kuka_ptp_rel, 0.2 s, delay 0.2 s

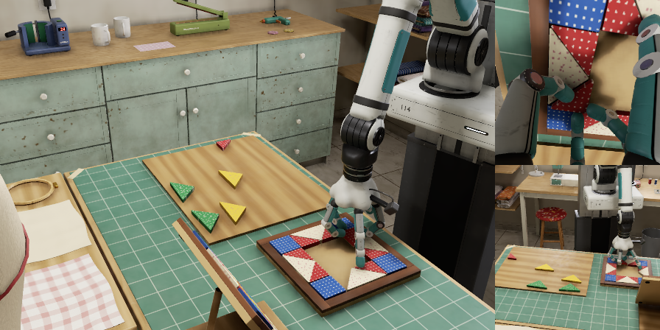R joints -4 33 126 0 20 64, 466 27 32, 0 0 -100, 50 -87 0, 25, tips 0 -21 133, 103 -33 137, 12 17 133, -12 17 132, -104 -33 137. Torso joints 767. Base. Camera 1314 585 727, -61 -64 -47, -73 69 1

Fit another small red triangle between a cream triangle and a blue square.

PTP_REL {A1 0.10, A2 0.21, A3 0.39, A4 -0.01, A5 -0.59, A6 -0.09}
GRIP(23.0)
SET_index({index_x 1.4, index_y -0.9, index_z -1.6})
